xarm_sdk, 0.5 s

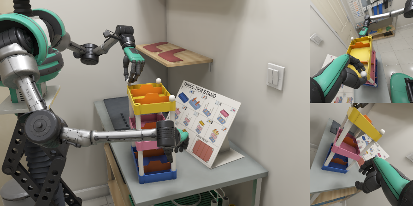R 481 -322 186, 11 28 -95, 35 89 31, 29, tips 15 25 124, 21 69 125, 4 69 125, -12 70 122, -28 72 109. L 371 44 358, -22 -11 -97, -54 84 2, 16, tips 15 -30 124, 23 -61 126, 7 -61 126, -10 -41 59, -22 -40 54. Base. Camera 321 -1188 694, 12 93 -34, 99 -14 -4
right.set_servo_cartesian([481.3, -321.8, 185.6, 162.2, 0.1, 158.5])
right.set_gripper_position(261)
right.move_thumb(15.1, 24.8, 124.5)
right.move_index(20.9, 69.1, 125.1)
right.move_middle(4.1, 69.5, 124.9)
right.move_ring(-12.4, 70.1, 121.7)
right.move_little(-27.5, 72.1, 109.4)
left.set_servo_cartesian([370.7, 44.5, 357.6, 178.6, -14.1, -147.2])
left.set_gripper_position(140)
left.move_thumb(15.4, -30.3, 124.3)
left.move_index(23.5, -61.2, 125.6)
left.move_middle(6.5, -60.9, 125.8)
left.move_ring(-9.9, -41.3, 58.9)
left.move_little(-21.9, -40.1, 53.7)
base.move(0.0, 0.0, 0.0)

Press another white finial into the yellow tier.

right.set_servo_cartesian([481.4, -322.0, 185.5, 162.1, 0.1, 158.5])
right.set_gripper_position(264)
right.move_thumb(15.1, 24.9, 124.5)
right.move_index(20.9, 69.0, 125.5)
right.move_middle(4.1, 69.0, 125.4)
right.move_ring(-12.4, 70.0, 121.7)
right.move_little(-27.4, 72.0, 109.4)
left.set_servo_cartesian([370.8, 43.8, 343.0, 178.6, -14.1, -147.2])
left.set_gripper_position(3)
left.move_thumb(16.4, -46.3, 119.8)
left.move_index(22.5, -54.3, 123.6)
left.move_middle(5.5, -53.0, 122.8)
left.move_ring(-9.9, -42.7, 56.5)
left.move_little(-21.7, -41.3, 51.5)
